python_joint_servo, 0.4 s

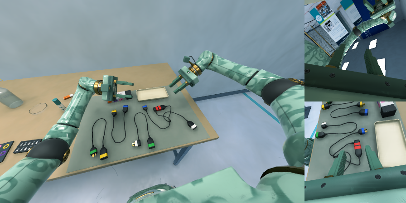R joints 77 55 -72 76 -79 92 -109, 531 -256 152, -4 77 -64, 100 6 1, 45. L joints 57 5 -27 58 -103 116 16, 506 -22 213, -43 -90 2, 61 -28 74, 45. Torso joints 331. Camera 146 -22 514, 65 -19 -73, -28 -96 0
right.servo_j([1.347, 0.961, -1.251, 1.318, -1.383, 1.608, -1.901])
right.gripper.move(0.045)
left.servo_j([0.995, 0.081, -0.467, 1.004, -1.805, 2.033, 0.272])
left.gripper.move(0.045)
torso.move(0.331)

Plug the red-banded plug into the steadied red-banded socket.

finish()
